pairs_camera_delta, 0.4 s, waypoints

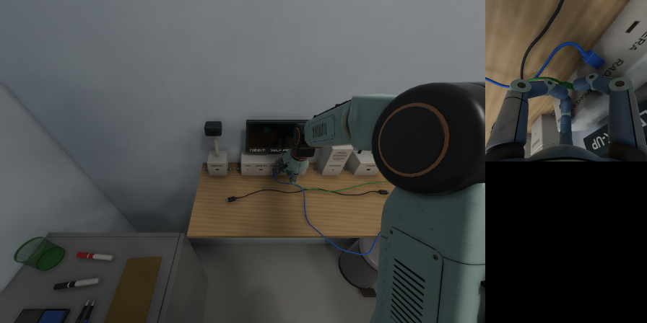R 189 48 734, -1 48 88, -6 -87 48, 15, tips 0 -6 123, 18 10 133, -18 9 132. Base. Head 0 44. Camera 591, 0 -72 -70

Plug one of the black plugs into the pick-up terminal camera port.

position x=+19 y=+2 z=-30 rotation rx=-0.7 ry=+3.3 rz=+3.2 grip=+13 thumb thumb_x=+0 thumb_y=-16 thumb_z=+9 index index_x=+1 index_y=+1 index_z=+0 middle middle_x=-2 middle_y=+2 middle_z=+0
